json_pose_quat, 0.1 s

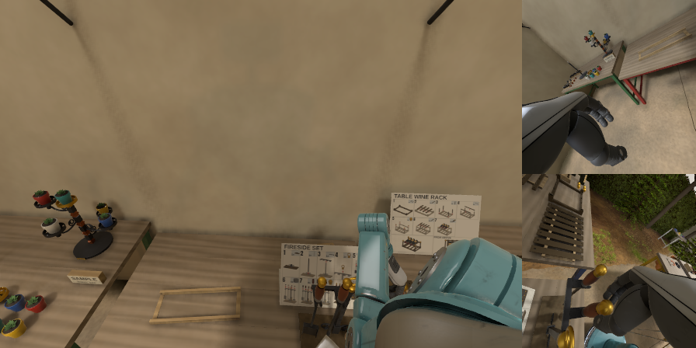R 128 -567 1075, 19 2 -98, -98 -9 -19, 32, tips 16 23 124, 21 70 126, 4 70 125. L 95 420 983, 0 0 -100, -100 0 0, 49, tips 15 -15 124, 21 -79 126, 4 -79 125. Base. Head -41 33. Camera 80 -58 1706, 64 -55 -54, -65 -76 0
{"right": {"position": [0.128, -0.567, 1.075], "rotation": [0.071, -0.736, 0.670, -0.064], "gripper": 0.032, "thumb": [0.016, 0.023, 0.124], "index": [0.021, 0.070, 0.126], "middle": [0.004, 0.070, 0.125]}, "left": {"position": [0.095, 0.420, 0.983], "rotation": [0.001, 0.708, -0.706, 0.002], "gripper": 0.049, "thumb": [0.015, -0.015, 0.124], "index": [0.021, -0.079, 0.126], "middle": [0.004, -0.079, 0.125]}, "base": [0.000, 0.000, 0.000], "head": [-0.707, 0.568]}

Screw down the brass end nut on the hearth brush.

{"right": {"position": [0.128, -0.567, 1.076], "gripper": 0.035, "thumb": [0.016, 0.022, 0.124], "index": [0.021, 0.073, 0.125], "middle": [0.004, 0.071, 0.125]}, "left": {"thumb": [0.015, -0.014, 0.124]}, "head": [-0.706, 0.568]}
